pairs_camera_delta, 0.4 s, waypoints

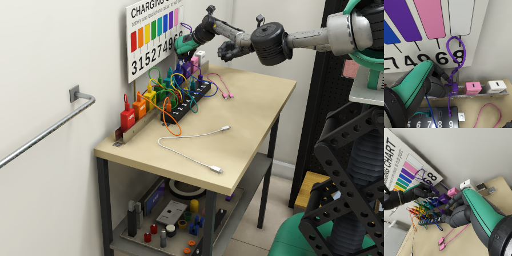R 125 -282 1773, -46 57 -68, -88 -18 44, 7, tips 15 31 124, 15 63 126, 6 44 74, -10 40 66, -21 39 60. L -23 -269 1724, 3 52 85, 99 9 -10, 0, tips 11 -36 124, 16 -57 126, 6 -45 63, -10 -43 56, -22 -42 50. Base. Camera 744, 4 -87 -50

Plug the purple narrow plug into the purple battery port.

R: position x=+0 y=+1 z=-1 grip=-1 thumb thumb_x=+0 thumb_y=+0 thumb_z=+0 index index_x=-1 index_y=+0 index_z=+0 middle middle_x=+0 middle_y=+0 middle_z=+0 little little_x=+0 little_y=+0 little_z=+0 | L: position x=+1 y=+3 z=+2 rotation rx=+0.5 ry=+0.3 rz=+0.3 grip=+1 thumb thumb_x=+7 thumb_y=-33 thumb_z=-15 index index_x=+7 index_y=+32 index_z=-17 middle middle_x=+0 middle_y=+0 middle_z=+0 ring ring_x=+0 ring_y=+0 ring_z=+0 little little_x=+1 little_y=+1 little_z=+1 | base forward=+0 left=+0 turn_left=+0.0
